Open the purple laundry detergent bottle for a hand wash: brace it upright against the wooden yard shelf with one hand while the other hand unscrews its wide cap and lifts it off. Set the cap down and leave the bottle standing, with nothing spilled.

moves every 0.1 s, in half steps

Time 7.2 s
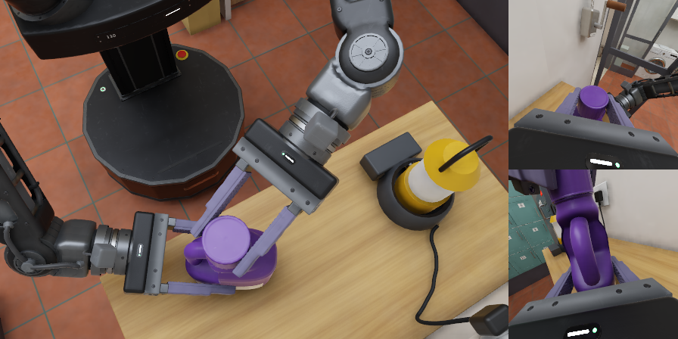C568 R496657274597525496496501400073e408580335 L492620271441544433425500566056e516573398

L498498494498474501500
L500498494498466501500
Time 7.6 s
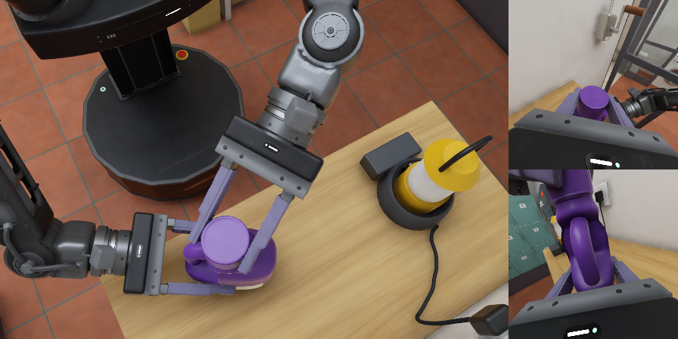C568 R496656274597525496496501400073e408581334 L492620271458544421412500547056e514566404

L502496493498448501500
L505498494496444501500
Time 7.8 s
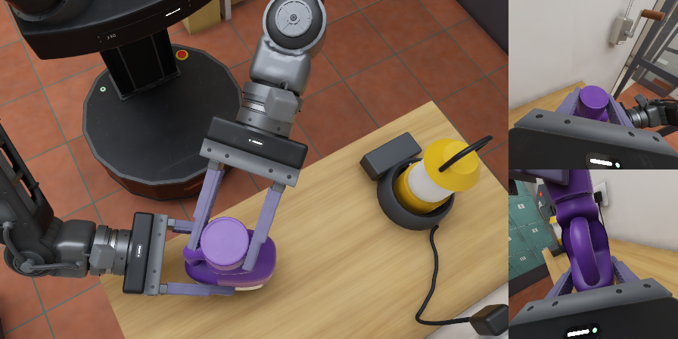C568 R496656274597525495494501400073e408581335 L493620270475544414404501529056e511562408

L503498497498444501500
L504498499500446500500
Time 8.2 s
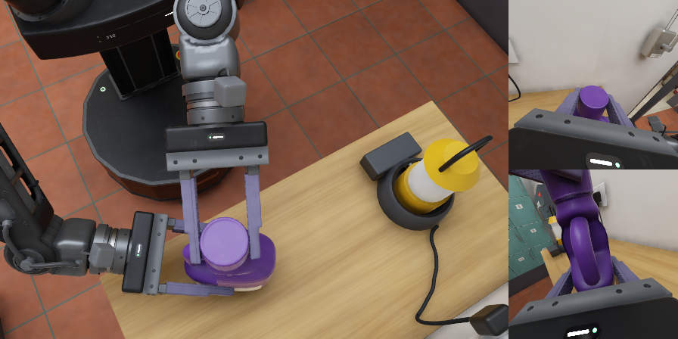C568 R496657274597525494493501400073e407580335 L495620270512544411401501487056e509560408

L504498501498446501500
L503498501500446500500
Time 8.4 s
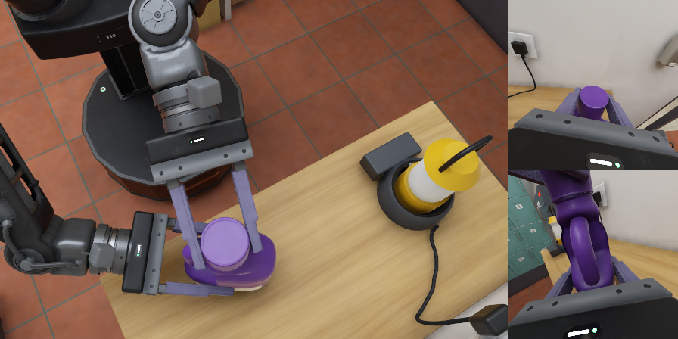C568 R496656274597525494493501400073e407580335 L495620270530544415406501467056e504561404

L503498503498446501500
L504498505498446501500
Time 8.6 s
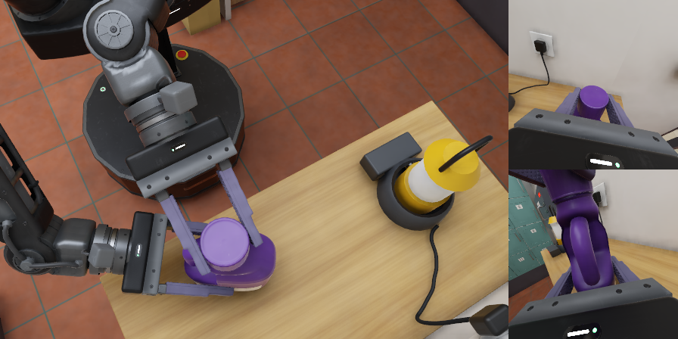C568 R496656274597525494493501400073e407580335 L496620270543544421412501452056e498563398

L502498506498446501500
L502498506498452501500
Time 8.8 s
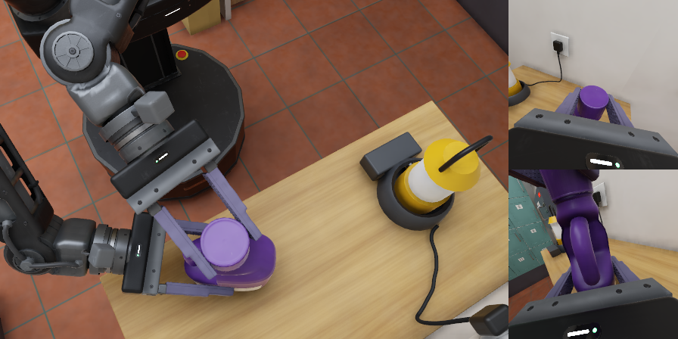C568 R496656274597525494493501400073e407580335 L497620271562544435427501432056e491568392

L500498506498460501500
L499498504498470501500
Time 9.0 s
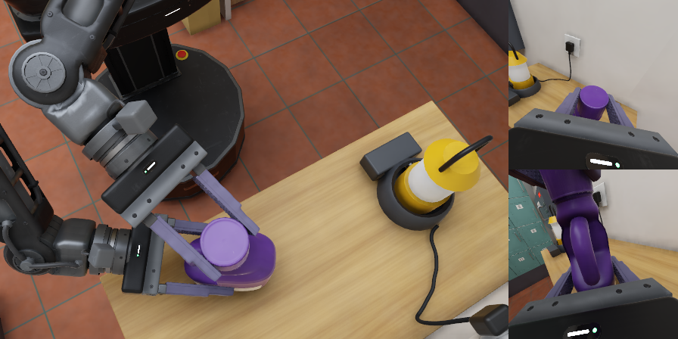C568 R496656274597525494494501400073e407580335 L497620271570543444437501422056e484573386

L497498503498480501512e457528478
L497498503498490501500
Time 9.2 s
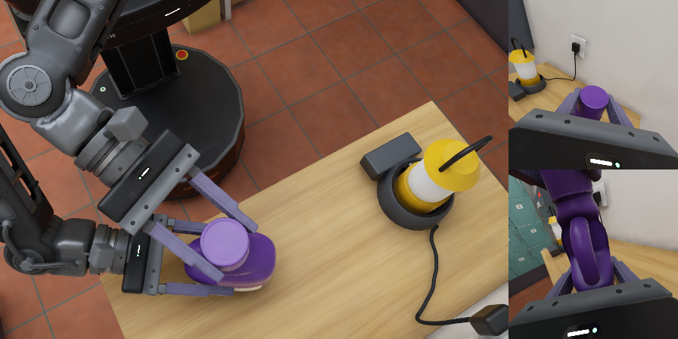C568 R496656274597525494493501400073e407580335 L497620271574543448443501418056e480576384

hold
hold
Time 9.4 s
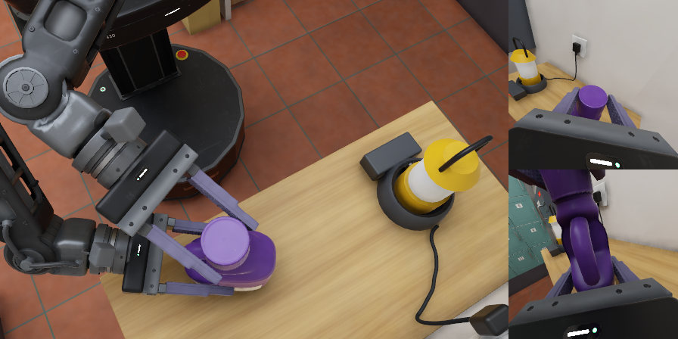C568 R496657274597526494494501400073e408580335 L497620271574543449443501418066e479576384

hold
hold
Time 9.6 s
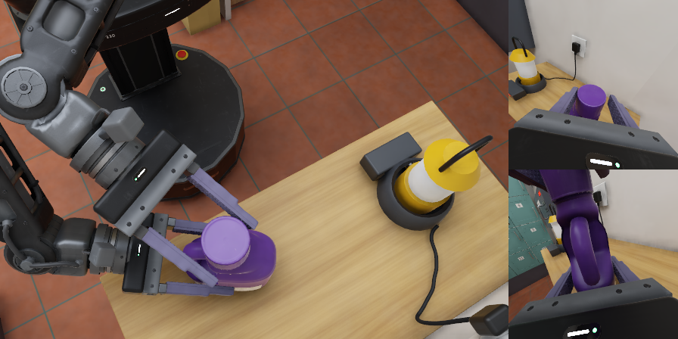C568 R496657274597525494494501400073e408580335 L497620271574543448443500418068e479576384

L501498504500502500500
L501498502500512500500e509480514
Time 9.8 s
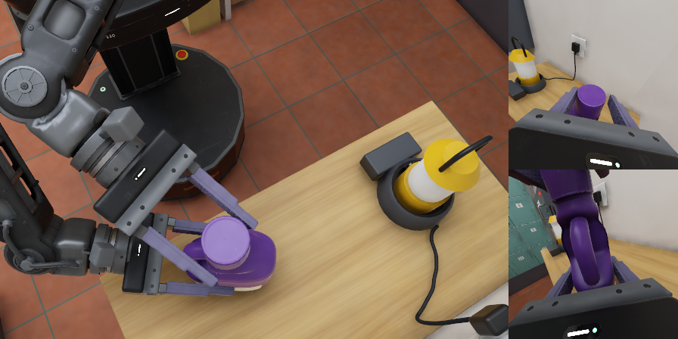C568 R496657274597525494494501400073e408580335 L496620271573543447441501419068e479576384

L500498500500524500500
L499498498500538500500e541446546
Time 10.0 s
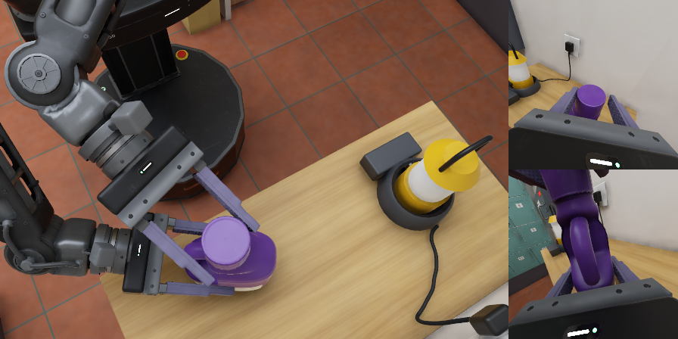C568 R496657274597525494494501400073e408580335 L496620271567543439432501426068e481572387

L499498496501552502500
L495498497501562502500
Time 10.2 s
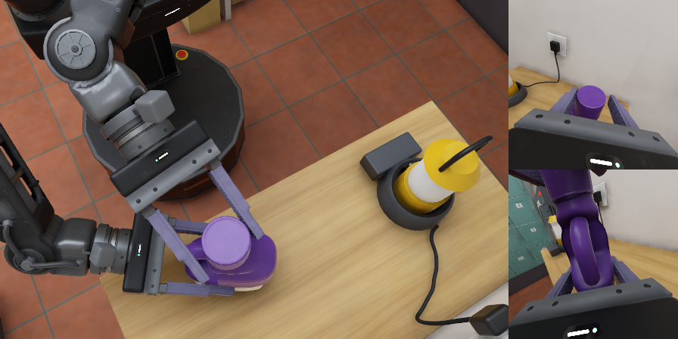C568 R496657274597525494494501400073e408580335 L496620270552543427418501442068e487565393

L494498500501566502500
L492498500501566502500
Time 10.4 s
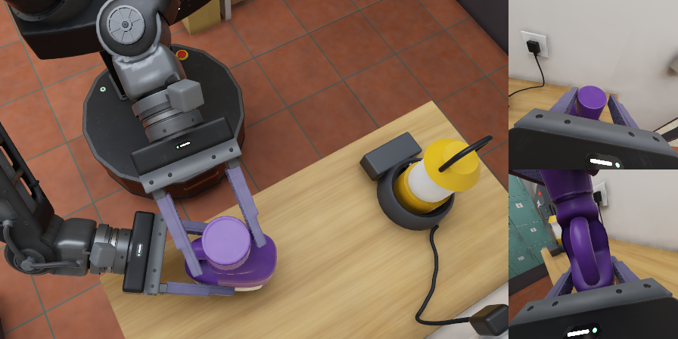C568 R496657274597525494494501400073e408580335 L495620270533543416407500464068e495560401

L490498501500566500500
L490498501500566500500
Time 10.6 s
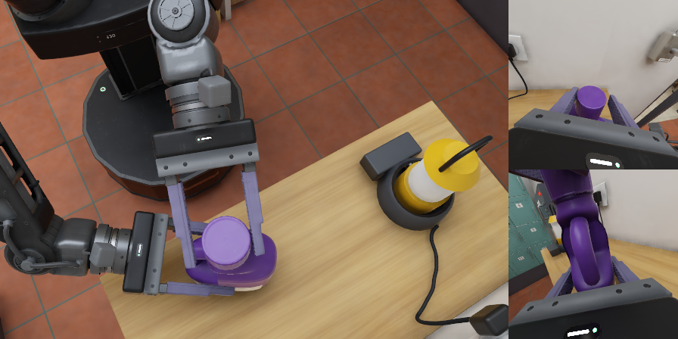C568 R496657274597525494494501400073e408580335 L494620270517543411402501482068e502558406

L492498500501568502500
L492498502501568502500
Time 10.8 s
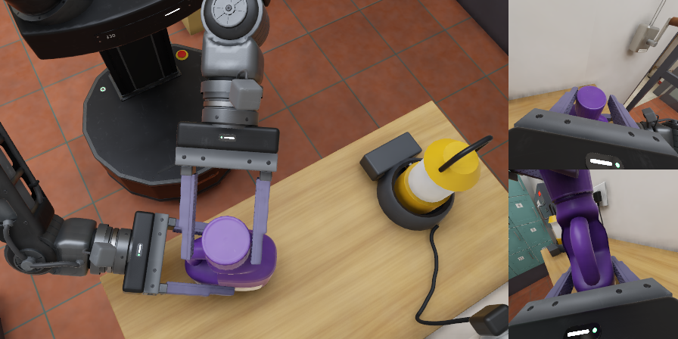C568 R496657274597526494494501400073e408580335 L493620270489544411401500513068e508559409

L493498504498566501500
L495496504498564501500
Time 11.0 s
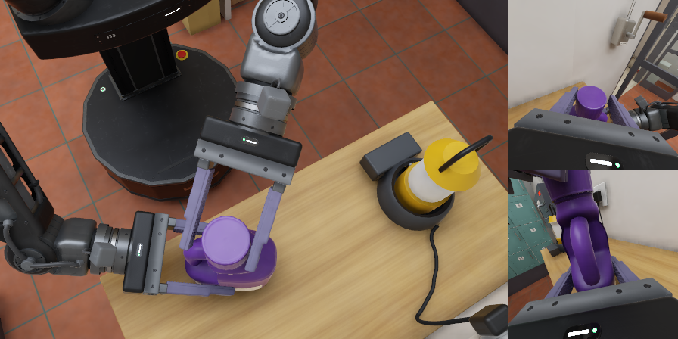C568 R496657274597526494494501400073e408580335 L492620270467544416407500537068e514563409

L497496503498560501494
L497498503498546501500
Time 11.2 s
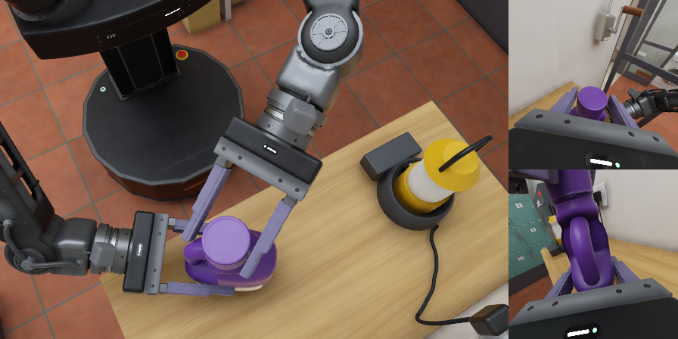C568 R496657274597526494494501400073e408580335 L491620270451544425417501555068e517568405

L499498504498532501460
L499498504500518500460
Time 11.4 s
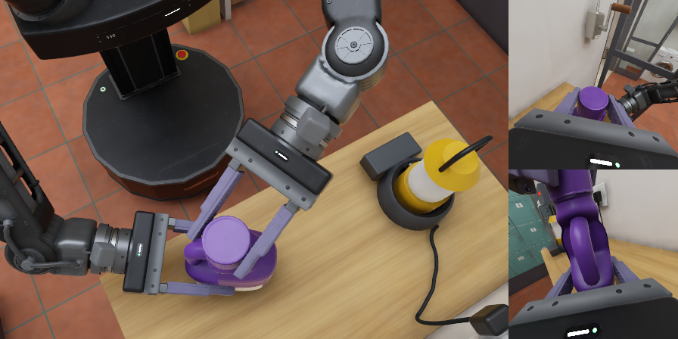C568 R496657274596526494494500400073e408580335 L491620271443544430423501563057e518572401

L499498503500506500460
L498498501500500500490
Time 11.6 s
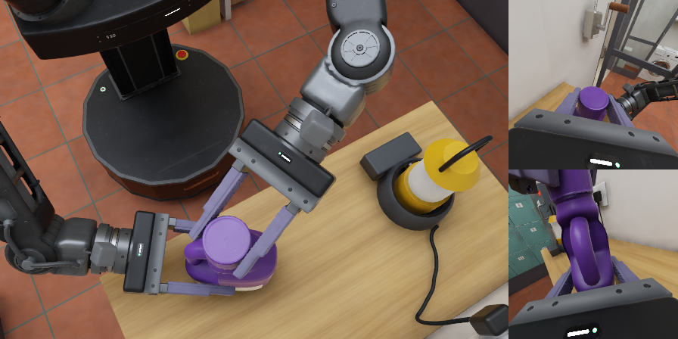C568 R496657274596526494494500400073e408580335 L491620271443544431423501564057e518573400

L499498503500498500490
L498498501500490500490
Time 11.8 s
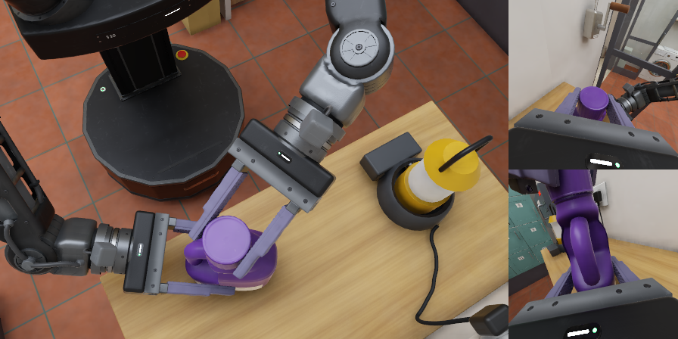C568 R496657274597526494494501400073e408580335 L491620271444544430422501563057e518573400

L500498500500480500500
L502498499498468501500
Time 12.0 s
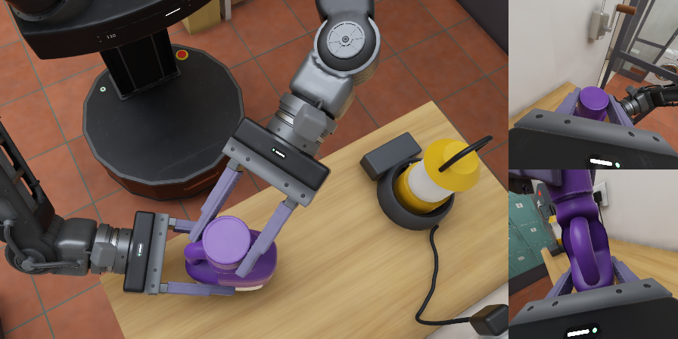C568 R496657274597525494494500400073e408580335 L492620270448544427419501558057e517570403

L501498497498456501500
L503498497500448500500
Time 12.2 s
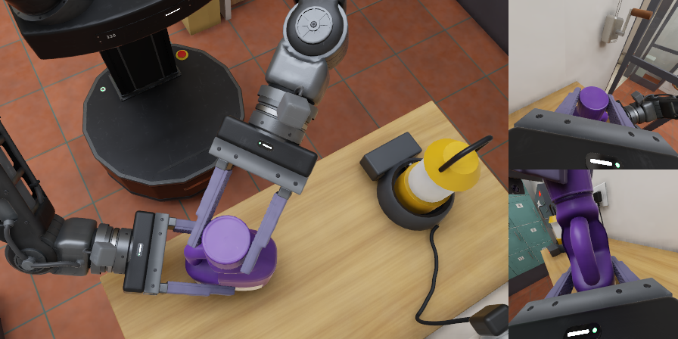C568 R496657274597525494494500400073e408580335 L493620270465544417408501539057e516566407

L504498499500444500500
L504498501500442500500
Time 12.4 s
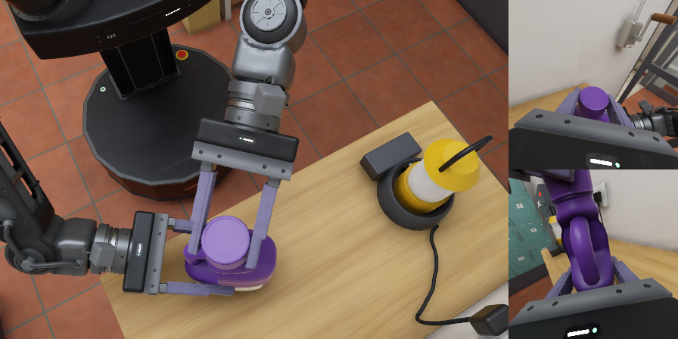C568 R496657274597525494494500400073e407580335 L493620270484544412402501518057e513562409

L504498501499442503500e448476493
L503498501498442501500e446488481
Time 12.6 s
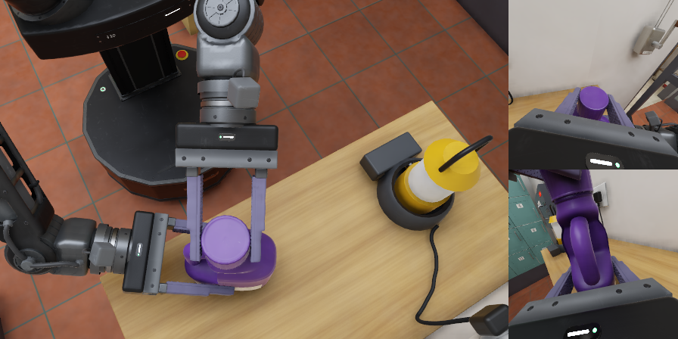C568 R496657274597525494494500400073e407580335 L494620270499544410400501502057e506558409

L503498501500442500500
L503498503498442501500
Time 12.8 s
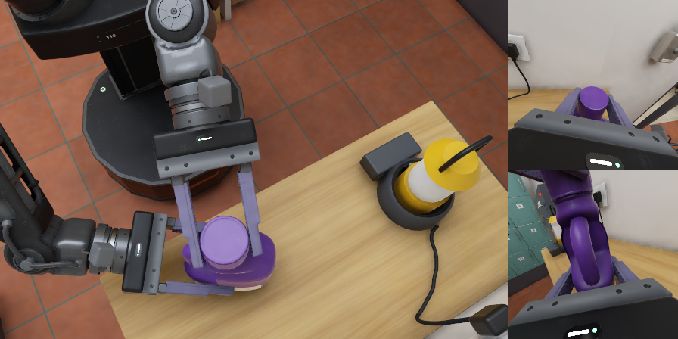C568 R496657274597525494494501400073e407580335 L495620270523544413403501474057e500558406

L504498505498440501500
L504498505498440501500
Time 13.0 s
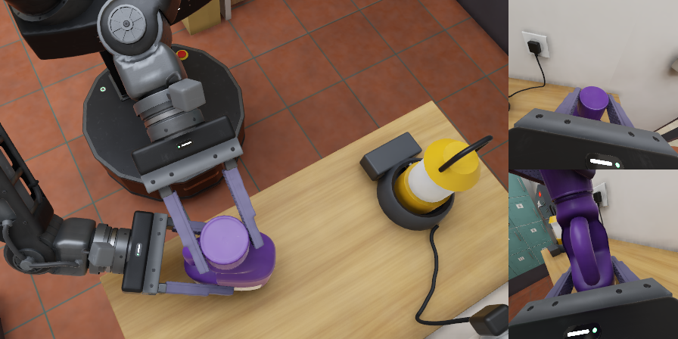C568 R496657274597525494494501400073e407580335 L496620270538544418409501458057e494560401

L502498506498442501500
L500498506498446501500
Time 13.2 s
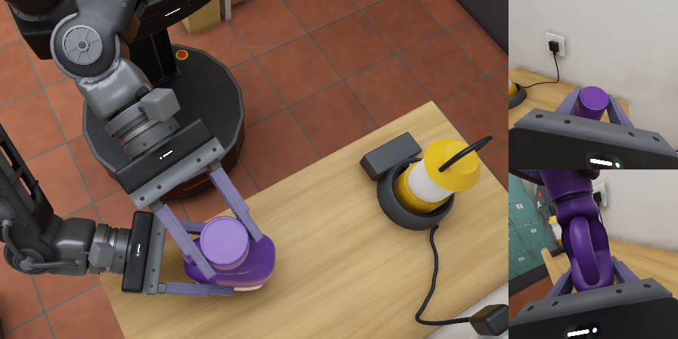C568 R496656274597525494494501400073e407580335 L497620270555544429421501439057e487564395

L498498507498452501510
L498500507498464501508
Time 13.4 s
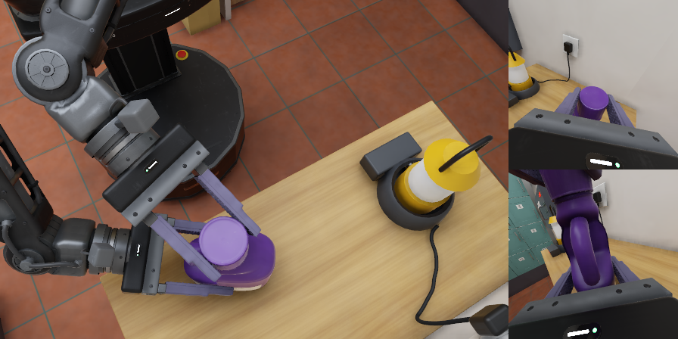C568 R496656274597525494494501400073e407580335 L497620271570543443436501423057e480570388

L495500506498476501500
R506502505 L495500504499488503500
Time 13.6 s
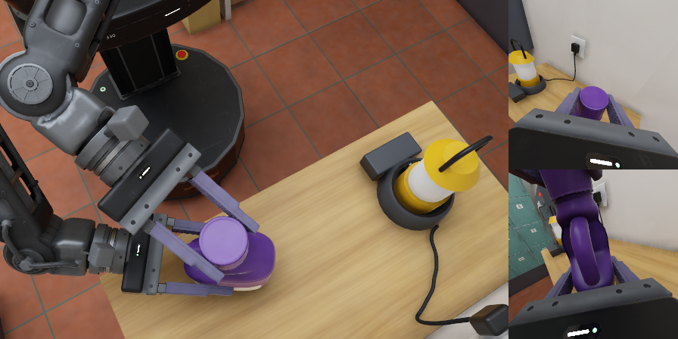C568 R496656274597525494494501400073e407580335 L497620271574543448442501419061e477574385

hold
hold
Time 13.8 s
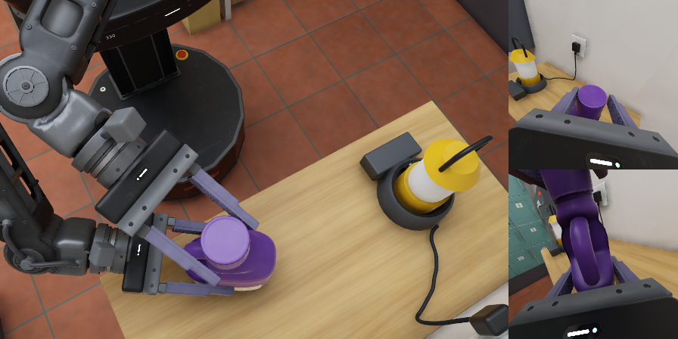C568 R496657274596526494494501400073e407580335 L497620271574544448442501418065e476575385

hold
hold
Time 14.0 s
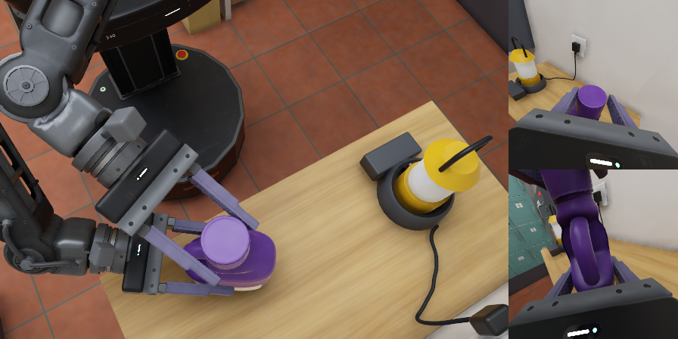C568 R496657274596526494494501400073e407580335 L497620271574544448442501418065e476575385

L499498503500500500503
hold
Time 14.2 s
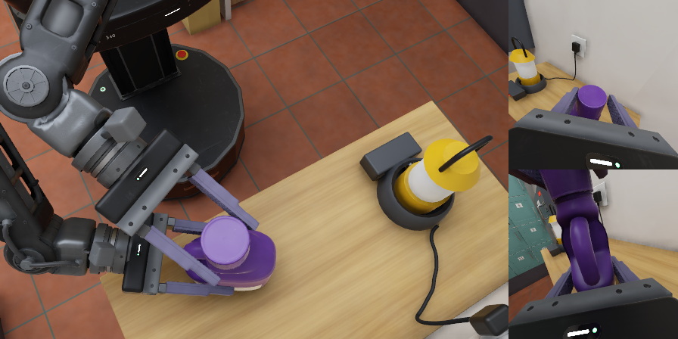C568 R496657274597526494494501400073e407580335 L497620271574544448442501418065e476575385

L499498503498506501500
L496498501498516501500
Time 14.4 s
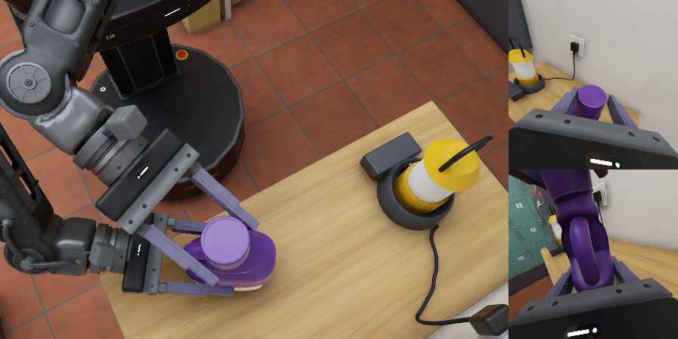C568 R496657274596526494494501400073e408580335 L496620271572544445439500421068e477574385

L497498499500530500500
L499496498500546500500e549442552
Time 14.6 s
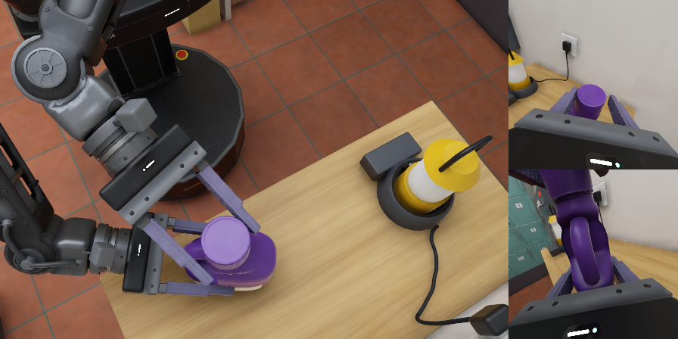C568 R496657274596526494494501400073e408580335 L496620270564543436429501429068e481569389

L497496497500558500500
L495498497500564500500
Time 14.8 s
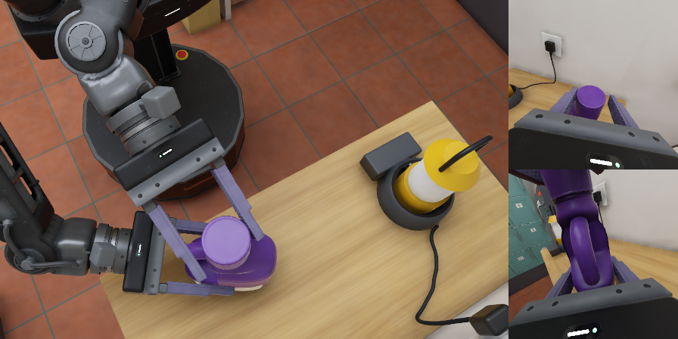C568 R496657274597525494494501400073e408580335 L496620270552543426418501442068e487562396

L493500498501566502500
L492498500501566502500
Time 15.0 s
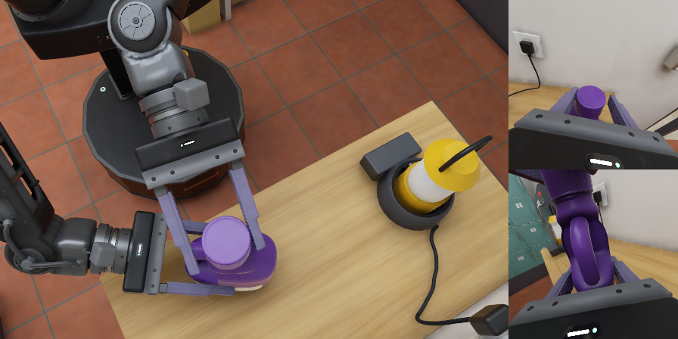C568 R496657274597526494494501400073e408580335 L495620269533543416407501464068e494558402

L492498500500566500500
L492498502500566500500
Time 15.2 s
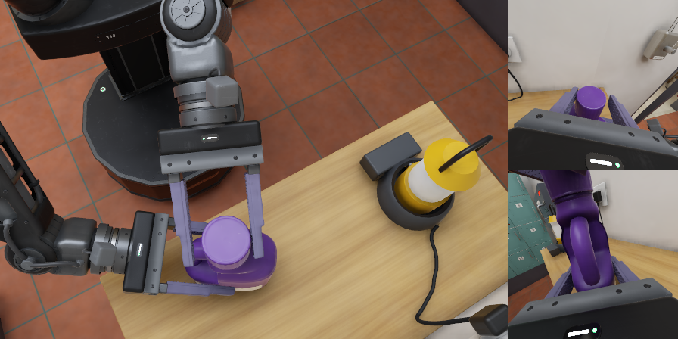C568 R496657274596526494494501400073e408580335 L494620269511543411401501488068e501557407

L492498502501568502500
L493498504501568502500
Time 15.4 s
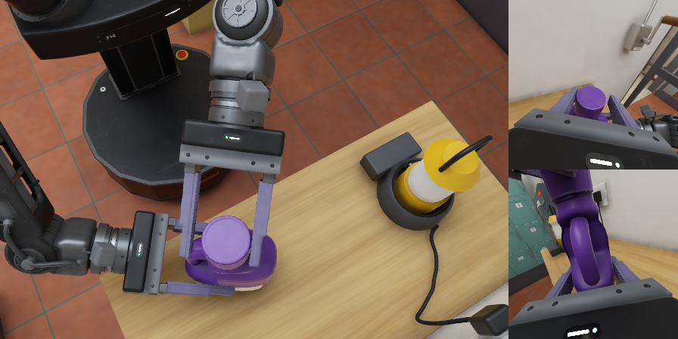C568 R496657274596526494494501400073e408580335 L492620270483544412402500519068e509560409

L495498504498566501500
L495494504498562501500
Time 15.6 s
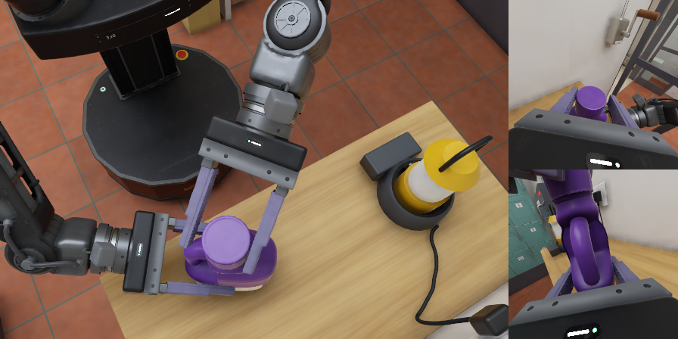C568 R496657274596526494494501400073e408580335 L491620270462544419409501542068e516565408

L499496504498552501494e521552458
L499498504498540501500
